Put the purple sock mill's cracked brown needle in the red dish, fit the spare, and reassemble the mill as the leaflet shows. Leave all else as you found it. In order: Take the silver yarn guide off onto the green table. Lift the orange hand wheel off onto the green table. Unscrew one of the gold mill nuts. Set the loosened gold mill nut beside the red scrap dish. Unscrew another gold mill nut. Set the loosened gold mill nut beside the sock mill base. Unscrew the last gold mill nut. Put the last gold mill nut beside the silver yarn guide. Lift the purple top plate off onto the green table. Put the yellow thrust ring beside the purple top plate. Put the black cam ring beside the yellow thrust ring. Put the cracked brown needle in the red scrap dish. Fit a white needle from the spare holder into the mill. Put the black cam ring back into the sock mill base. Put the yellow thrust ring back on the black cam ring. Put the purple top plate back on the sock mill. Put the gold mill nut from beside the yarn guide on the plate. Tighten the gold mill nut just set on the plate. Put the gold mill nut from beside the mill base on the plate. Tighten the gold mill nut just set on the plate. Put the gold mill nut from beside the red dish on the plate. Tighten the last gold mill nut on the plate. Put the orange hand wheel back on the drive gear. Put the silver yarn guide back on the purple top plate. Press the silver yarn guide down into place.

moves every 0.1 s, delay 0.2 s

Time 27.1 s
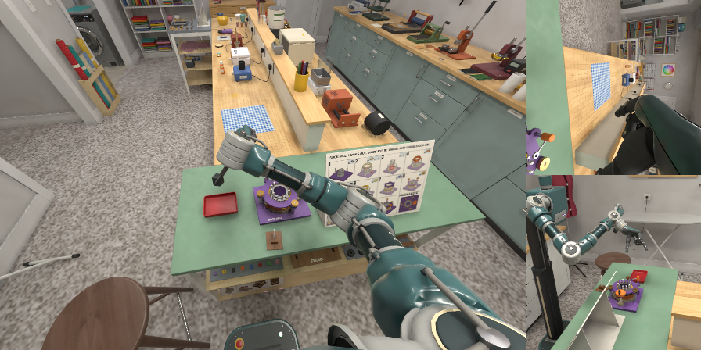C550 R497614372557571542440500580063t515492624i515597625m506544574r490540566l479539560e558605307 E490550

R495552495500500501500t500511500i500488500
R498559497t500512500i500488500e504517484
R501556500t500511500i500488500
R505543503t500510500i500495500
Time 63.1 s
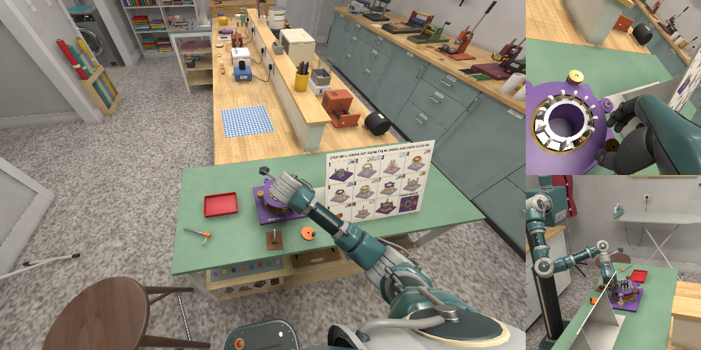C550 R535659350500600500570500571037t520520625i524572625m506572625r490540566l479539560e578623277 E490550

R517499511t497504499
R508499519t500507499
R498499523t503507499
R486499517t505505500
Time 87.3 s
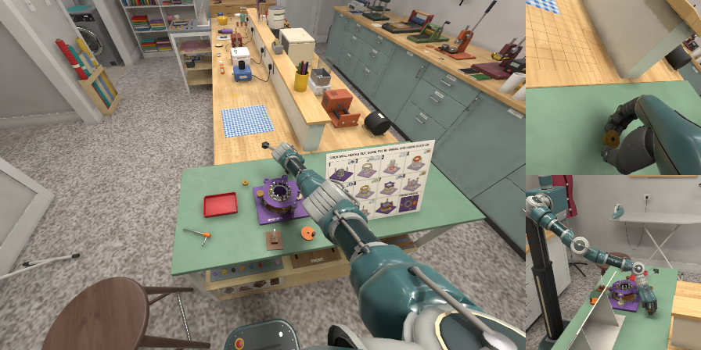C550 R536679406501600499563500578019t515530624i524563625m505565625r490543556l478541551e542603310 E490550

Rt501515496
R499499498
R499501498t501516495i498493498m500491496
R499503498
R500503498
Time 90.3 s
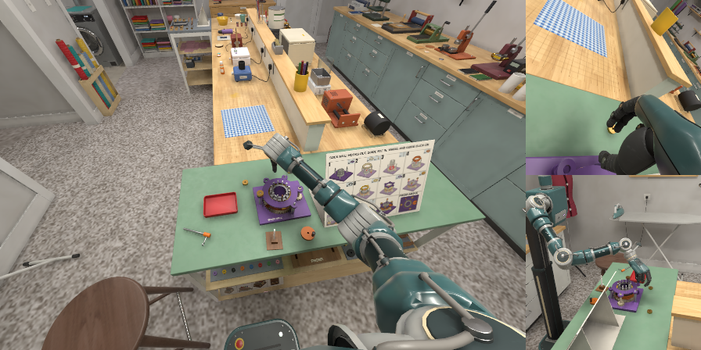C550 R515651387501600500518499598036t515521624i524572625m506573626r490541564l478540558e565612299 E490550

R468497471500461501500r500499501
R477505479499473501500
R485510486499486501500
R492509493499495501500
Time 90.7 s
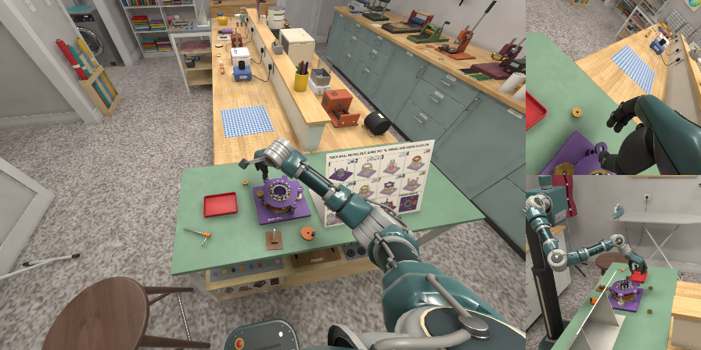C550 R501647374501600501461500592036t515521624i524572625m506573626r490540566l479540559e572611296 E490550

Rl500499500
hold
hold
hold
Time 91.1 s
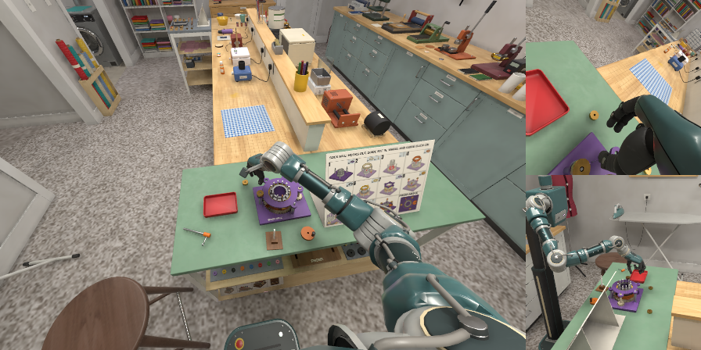C550 R497650370500600500449500586036t515521624i524572625m506573626r490540566l479539559e573612296 E490550

hold
R499500500
hold
R499500500
R499500499
hold
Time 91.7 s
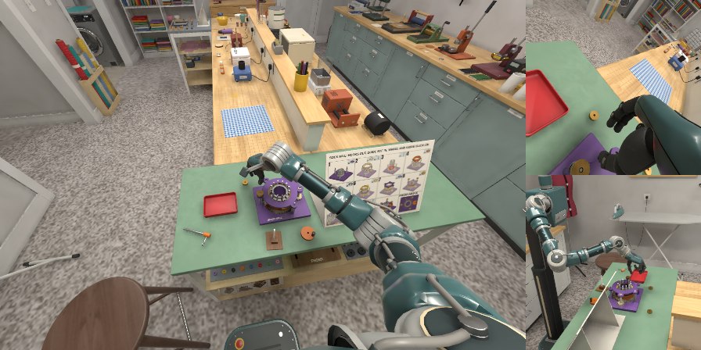C550 R497650371500600500449500586036t515521624i524572625m506573626r490540566l479539559e572612296 E490550

hold
R499510499
R499520499
R500526498e499505496
R499521498501500500500
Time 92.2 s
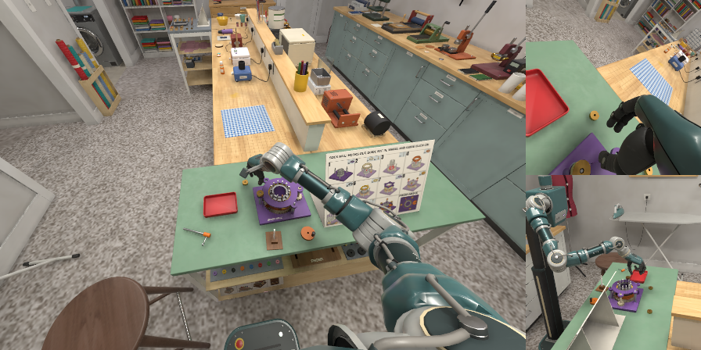C550 R497653371500600499449500586036t515521624i524572625m506573626r490540566l479539559e572612296 E490550

R495513496
R490504491
R487500485
R488500478
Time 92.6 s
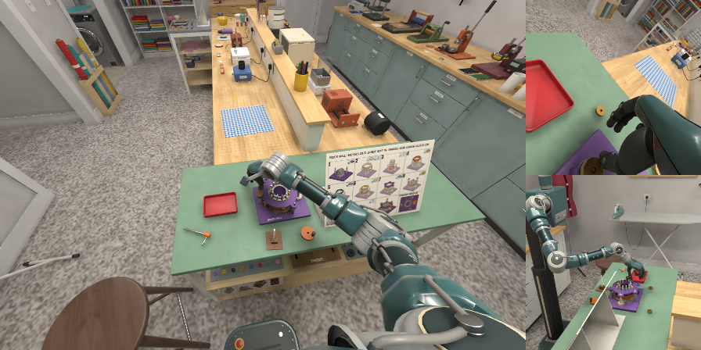C550 R496660370500600500449500586035t513522624i524572625m506573626r490540566l479539559e571614294 E490550

R496500475t504495502
R507501477t504491502
R517501486t502489502
R521501496t499490501
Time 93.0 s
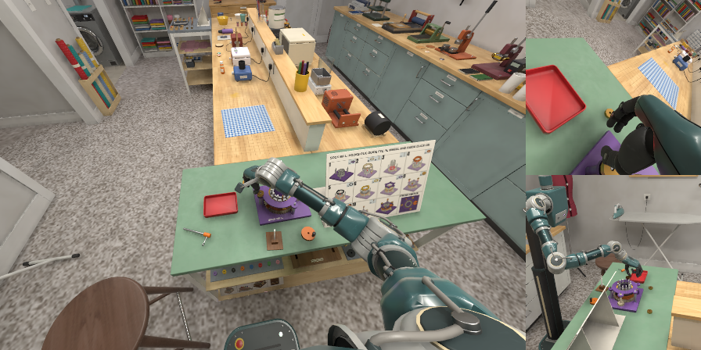C550 R494660362500600500449500586030t518527624i524572625m506573626r490540566l479539559e574616290 E490550

R517499507t498494500
R510499514t496498500
R501499517t497502500
R493499517t498505500
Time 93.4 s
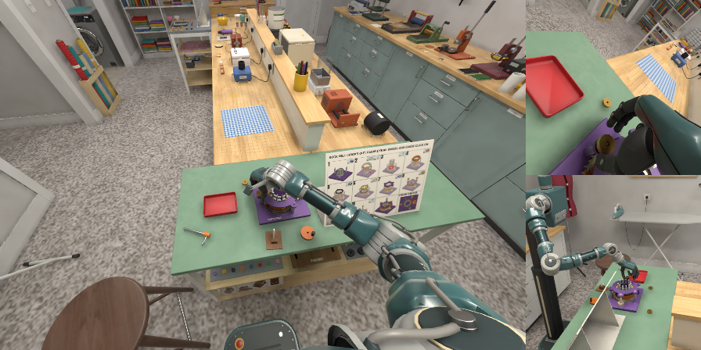C550 R500660363500600500449500586041t517516625i524572625m506573626r490540566l479539559e577615289 E490550

R484499511t499508499
R478499504t501510499
R478499491t505510499
R483499481t509507500
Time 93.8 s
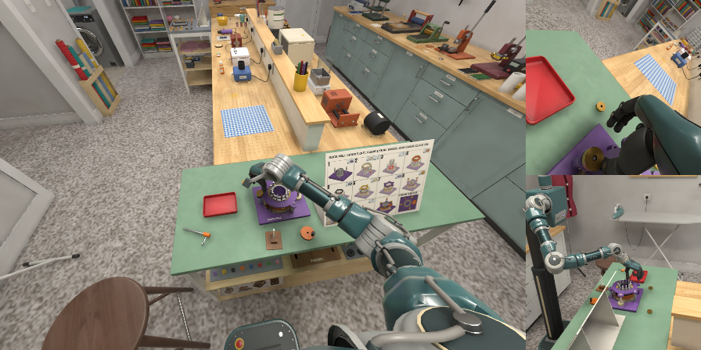C550 R498660369500600500449500586041t509516624i524572625m506573626r490540566l479539559e573614292 E490550

R495500475500500500500t509501500
R507501477t507495501
R516500486t503495501
R519501496t499492501
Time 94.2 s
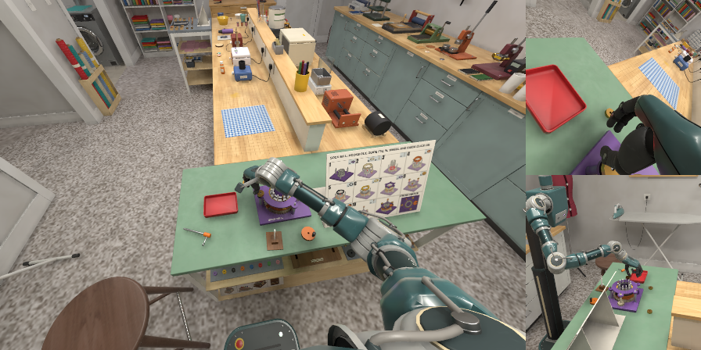C550 R494660363500600500449500586028t518529623i524572625m506573626r490540566l479539559e572616291 E490550

R516500507t497494501
R512500514t494495501
R504499519t492499500
R495499520t492505500
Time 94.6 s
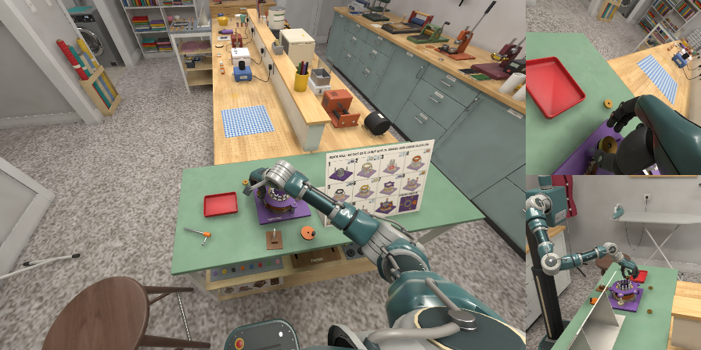C550 R500660364500600500449500586042t521515625i524572625m506573626r490540566l479539559e577615290 E490550

R483498514t494508499
R477498504t499510499e484499510
R478498491t503508499
R485499481t506505500
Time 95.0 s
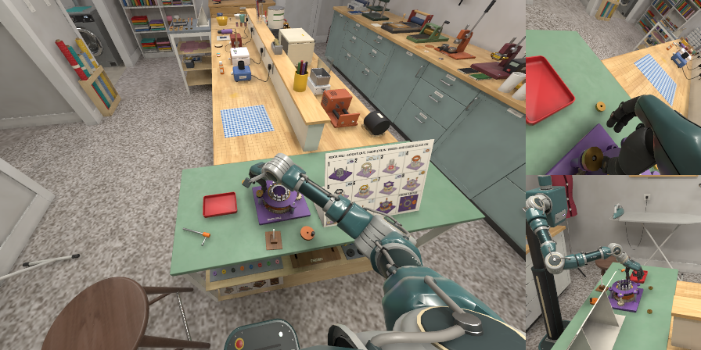C550 R497660369500600500449500586038t510519624i524572625m506573626r490540566l479539559e573615292 E490550

R495499476t508500501
R506500477t507495502
R516501486t505491502
R520502495t500489502
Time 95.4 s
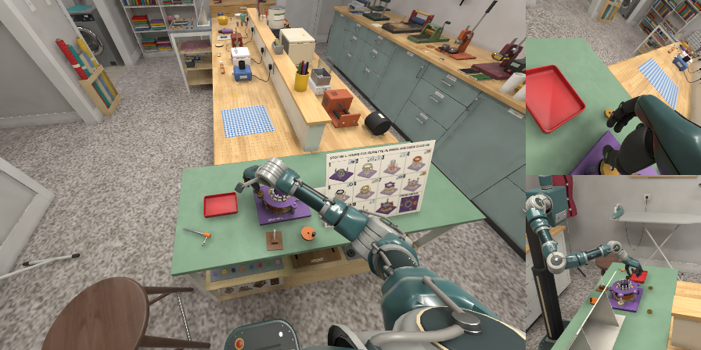C550 R494659363500600501449500586026t515531623i524572625m506573626r490540566l479539559e572616292 E490550

R518501506t497490501
R513500514t493492500
R503499520t492497500
R494499520t493502499
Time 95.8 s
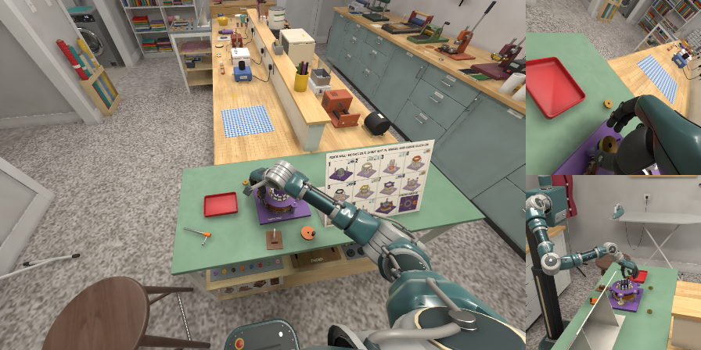C550 R500660363500600500449500586040t521517625i524572625m506573626r490540566l479539559e577615289 E490550

R483499513t496506499
R478498503t500507499
R479498491t503509500
R484498481t508508500
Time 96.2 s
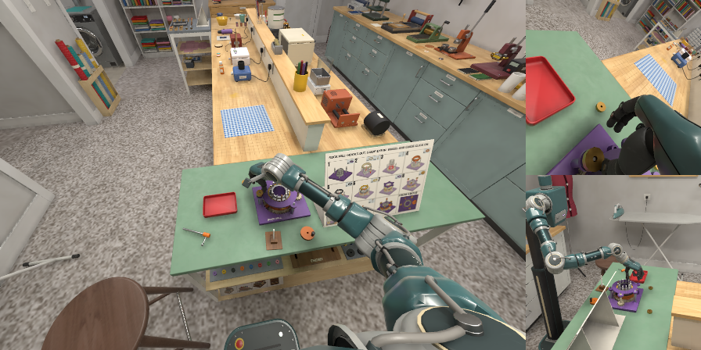C550 R497660369500600500449500586041t506516624i524572625m506573626r490540566l479539559e571614293 E490550

R493500475t511503501
R504501475t512495502
R516502484t508491502
R520502494t503489502
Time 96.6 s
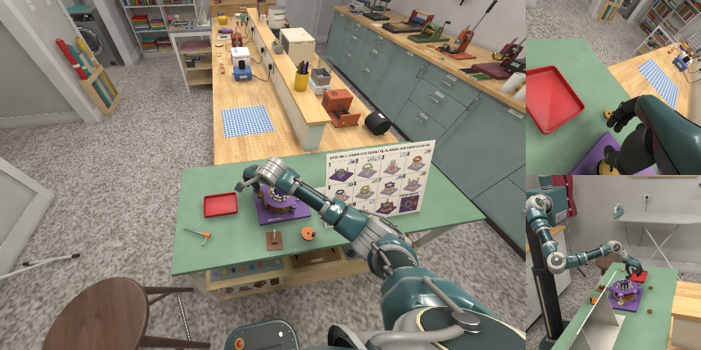C550 R494659363500600501449499586026t514531622i524572625m506573626r490540566l479539559e572616291 E490550

R514501500t500492501
Rt496494501
Rt495498500
Rt496502500
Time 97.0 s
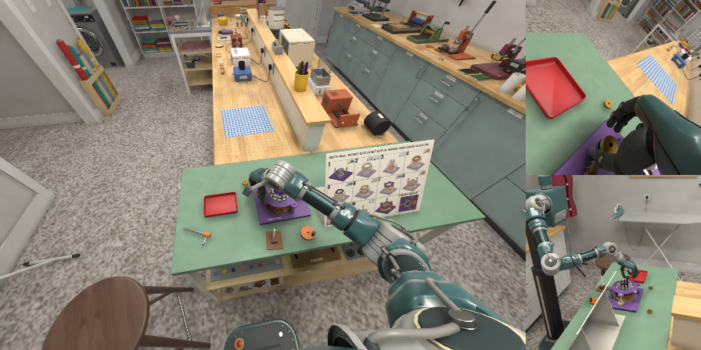C550 R499660362500600500449500586038t521519625i524572625m506573626r490540566l479539559e577616289 E490550

Rt497503500
R499499498t497504500
R500499500t498504499
R503499506t498504499
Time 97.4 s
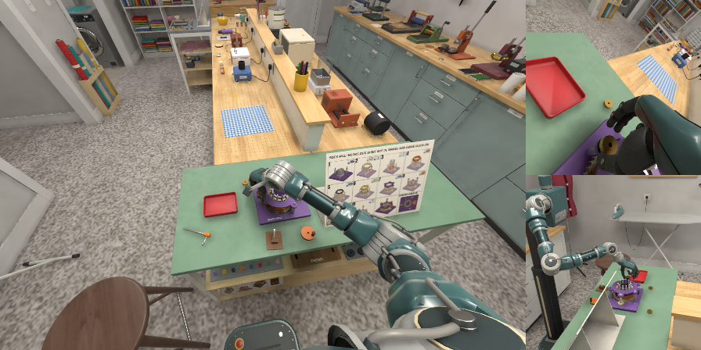C550 R499660361500600500449500586038t516519625i524572625m506573626r490540566l479539559e577616289 E490550

R506498513
R502498518
R494498519t498507499
R483499513t500508499
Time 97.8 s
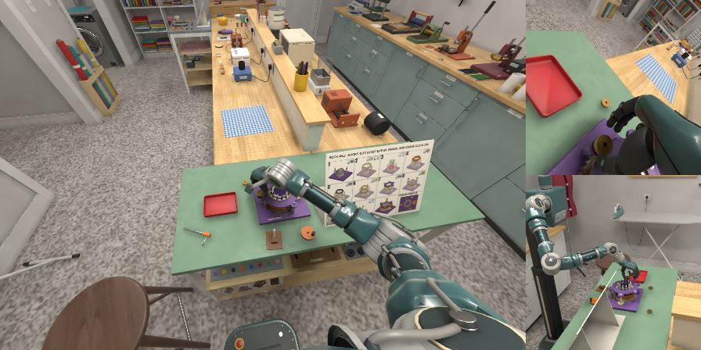C550 R501660365500600500449500586040t515517625i524572625m506573626r490540566l479539559e577615290 E490550

R477499504t502509499
R478499491
R485499480t506504500e499503497
R497500476t505499501
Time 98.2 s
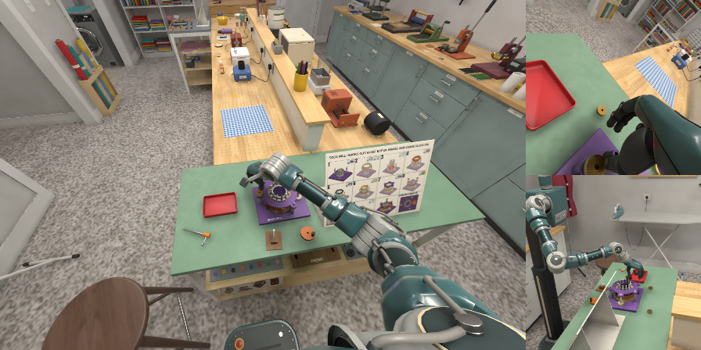C550 R495659369500600500449500586032t510525623i524572625m506573626r490540566l479539559e571615293 E490550

R508500479t504495502
R516500488t502494501
R519501496t499491501
R517500507t496491501
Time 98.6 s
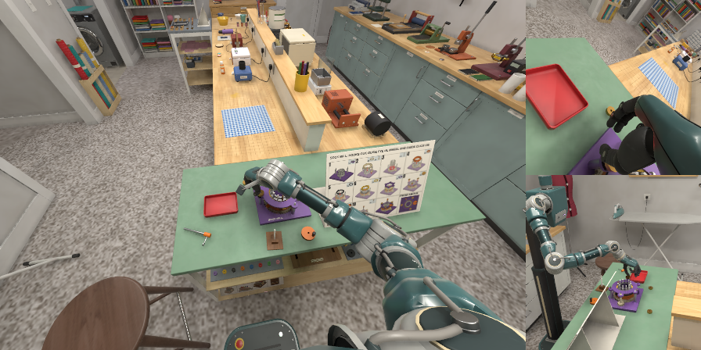C550 R495659362500600501449500586028t519529624i524572625m506573626r490540566l479539559e574616291 E490550

R513500515t493493501
R504499520t492497500
R494499520t492503499
R483498514t495506499
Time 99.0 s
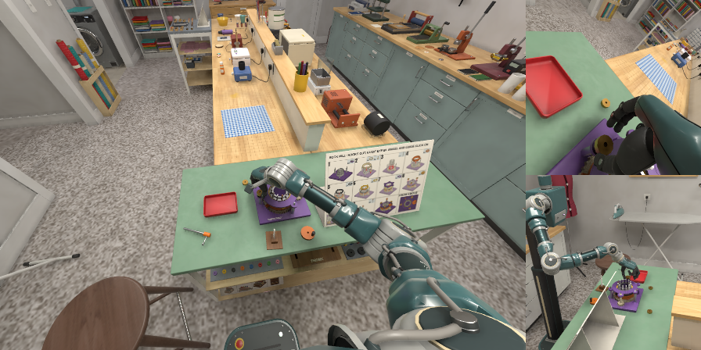C550 R501660366500600500449500586043t517514625i524572625m506573626r490540566l479539559e577614291 E490550

R477498505t499508499
R479498491t503507500
R484498481t507506500
R494500475t510501501
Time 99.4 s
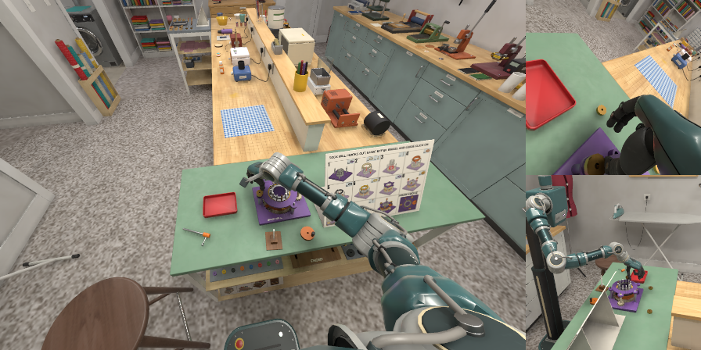C550 R496659369500600500449500586037t506520623i524572625m506573626r490540566l479539559e572614293 E490550

R505501476t510494502
R515502485t507490503
R520501496t502488502
R518501507t499490501
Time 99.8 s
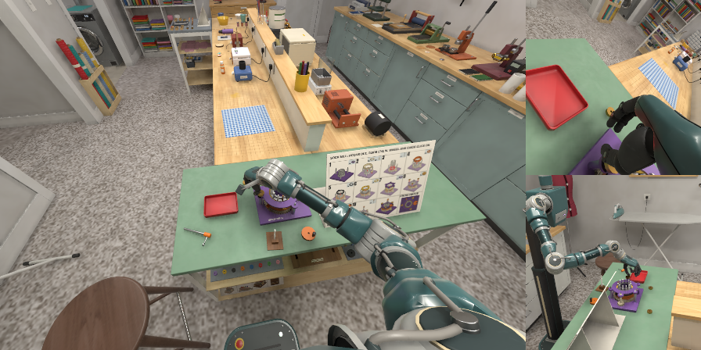C550 R495659361500600501449500586027t518530623i524572625m506573626r490540566l479539559e574616291 E490550

R512500515t497494500
R502499519t496498500
R492498518t495503500
R483498512t497506500
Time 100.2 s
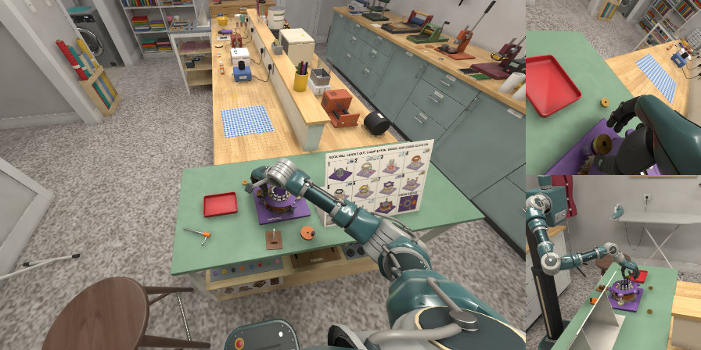C550 R501660365500600500449500586044t519513625i524572625m506573626r490540566l479539559e577615290 E490550

R477498504t500510499
R478499492t504511499
R483500480t509509500
R495500475t509501501
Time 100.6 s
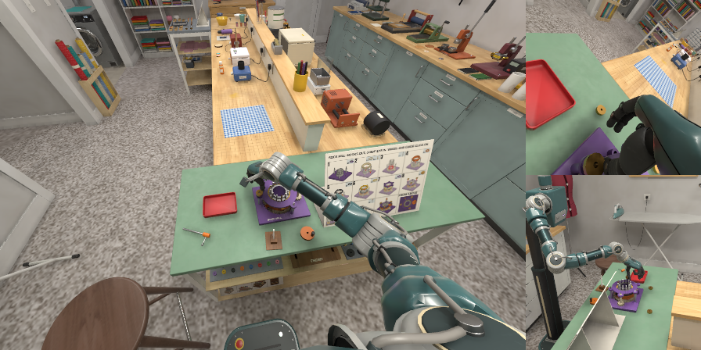C550 R495659369500600500449500586037t507520624i524572625m506573626r490540566l479539559e571614293 E490550

R508500477t505497501e516501490
R519500484
R522501488t500497500
R515500493t498497500
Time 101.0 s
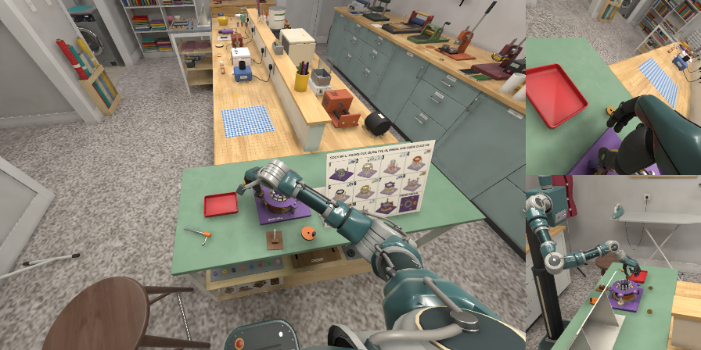C550 R497659361500600501449500586033t519524624i524572625m506573626r490540566l479539559e576616290 E490550

Rt497498500
hold
hold
hold
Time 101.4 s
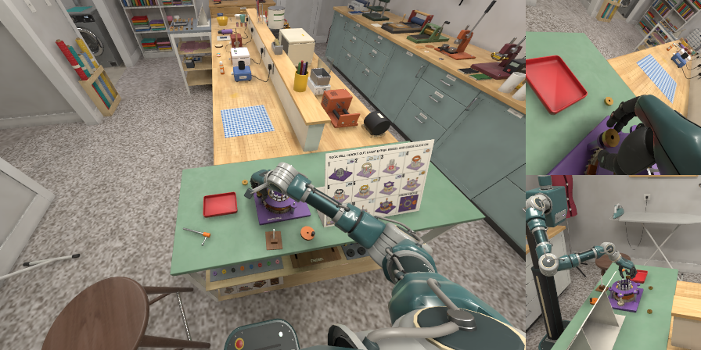C550 R500659359500600500449500586035t516522624i524572625m506573626r490540566l479539559e579615288 E490550

Rt499504500i500496500m500494499
Ri500491500
Rt500504500i500494501m500495500
Rt500504500i500496500m500496500
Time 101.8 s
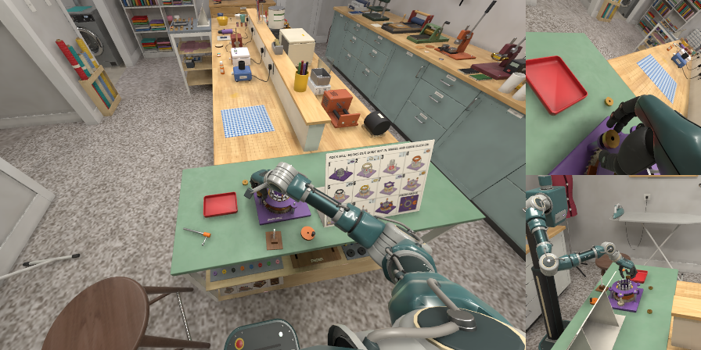C550 R500659359500600500449500586028t515525624i524568625m506568625r490540566l479539559e579615288 E490550

Ri500501500m500496500
Rt500504500m500499500
Rt500505499i500496499m500497499
Rt501518494i499489497m499491496r500500498l500501498
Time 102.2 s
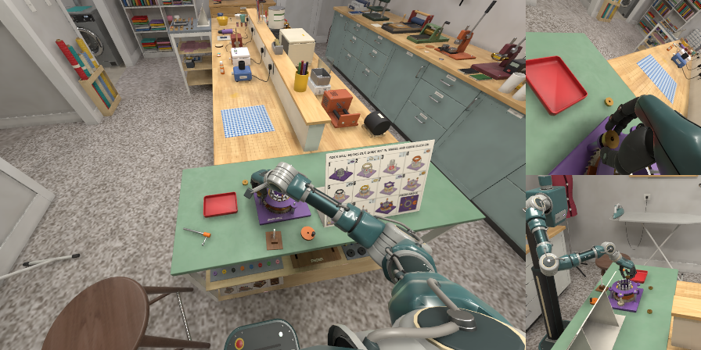C550 R500659359500600500449500586023t515527624i524566625m507566626r490540566l479539559e579615288 E490550

Rt503529488i498484495m499485493r500500497l501500497
Rm499485493l501500497
Rt502520494i498489497m500489496r500500497l501500497
R500497499t501519493m500488495r500500497
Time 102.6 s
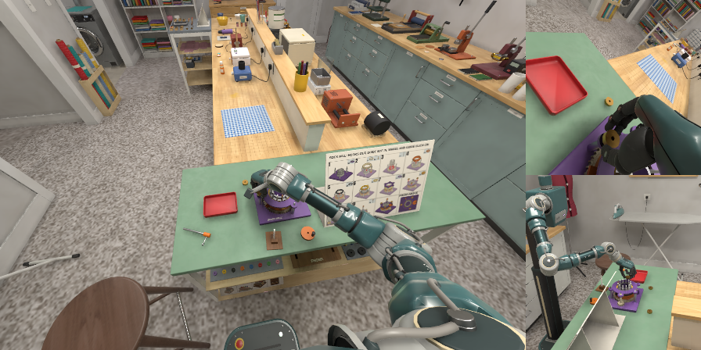C550 R500659359500600500449500586018t515531623i524563625m506565625r490540564l479539557e579615288 E490550

R501495499t500521493i498490497m500486495r500500497l500500498
R501494499t500521492r500500497l500500498
R500494499t500518494i498491497m499488495l500500498
R500494499t500516494i499492497r500501497l500501498
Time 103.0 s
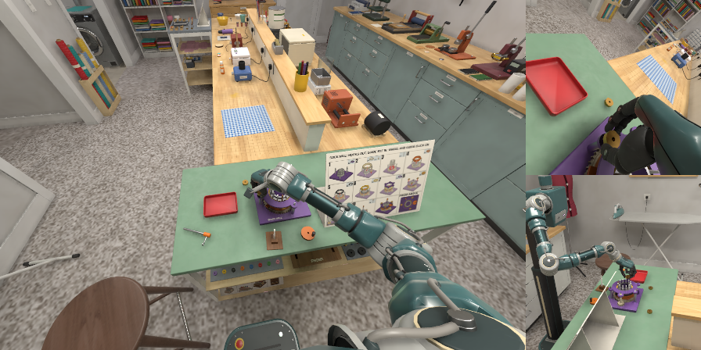C550 R500658359500600500449500586017t517531623i524562625m507565625r491540561l479539554e580615288 E490550

R500495499t499515495m499489495
R500497499t499514495i499493498m500490496l500501499
Rt499509498i499498500m500493498r499501499l500501499
Rt500510497
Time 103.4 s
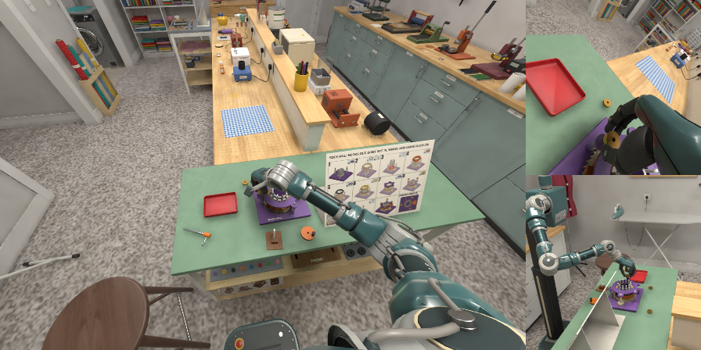C550 R501656359500600500449500586017t516530623i524561624m506565625r491541558l479540552e580614288 E490550

Ri499497499m500493497r499501499l500501499
R499499499r500501499
hold
R497496496500498500500t500512497i500496499m500492497r500502499
